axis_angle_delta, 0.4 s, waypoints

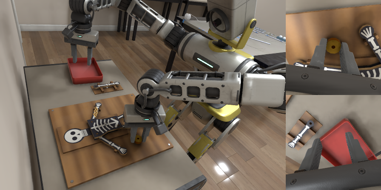R 468 -306 112, 0 0 -100, 76 -65 0, 45. L 450 64 26, -1 0 -100, 89 -46 0, 25. Base. Camera 746 327 483, -58 -56 -59, -77 61 18

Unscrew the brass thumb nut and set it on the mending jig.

right position: 0.0 0.0 0.0
left position: 0.0 0.0 -0.8; rotation: 0.34 -0.78 0.53 0.4; gripper: 0.0
base: 0.0 0.0 0.0
